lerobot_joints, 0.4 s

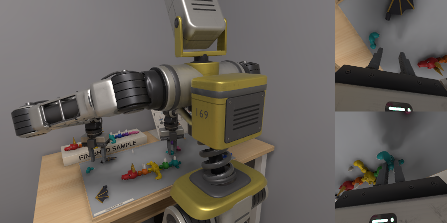R joints 75 26 -106 114 -112 75 -67, 319 -56 71, 0 0 -100, -34 -94 0, 16. L joints 67 54 -87 97 -105 77 8, 437 269 80, -1 0 -100, -59 -80 0, 43. Torso joints 432. Base. Camera -405 377 516, 83 -48 -27, -51 -86 -4
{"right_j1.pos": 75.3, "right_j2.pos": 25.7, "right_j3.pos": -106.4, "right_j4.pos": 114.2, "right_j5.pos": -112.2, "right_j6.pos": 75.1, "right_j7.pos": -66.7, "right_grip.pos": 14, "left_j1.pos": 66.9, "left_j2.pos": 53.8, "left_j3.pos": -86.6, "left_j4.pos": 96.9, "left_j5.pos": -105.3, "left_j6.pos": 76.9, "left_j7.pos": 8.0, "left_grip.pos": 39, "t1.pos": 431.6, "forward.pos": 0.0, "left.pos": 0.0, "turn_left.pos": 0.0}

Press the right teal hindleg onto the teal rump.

{"right_j1.pos": 72.8, "right_j2.pos": 25.3, "right_j3.pos": -107.9, "right_j4.pos": 111.5, "right_j5.pos": -114.6, "right_j6.pos": 72.8, "right_j7.pos": -67.4, "right_grip.pos": 0, "left_j1.pos": 65.4, "left_j2.pos": 55.0, "left_j3.pos": -84.6, "left_j4.pos": 87.0, "left_j5.pos": -103.6, "left_j6.pos": 75.2, "left_j7.pos": 14.9, "left_grip.pos": 39, "t1.pos": 431.6, "forward.pos": 0.1, "left.pos": 0.0, "turn_left.pos": 0.0}
